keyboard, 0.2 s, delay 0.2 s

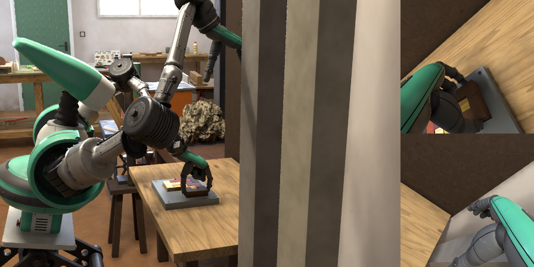R 73 149 1225, 0 100 0, 96 0 29, 96, tips 15 -12 123, 21 106 124, 4 106 125, -13 107 122, -28 104 102. L -13 540 1463, -2 100 0, -95 -2 -30, 44, tips 15 -6 125, 15 -85 125, 6 -45 63, -10 -42 56, -22 -42 51. Base. Camera 584, 0 24 97, 100 0 0

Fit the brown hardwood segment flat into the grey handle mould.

L> f1 x15
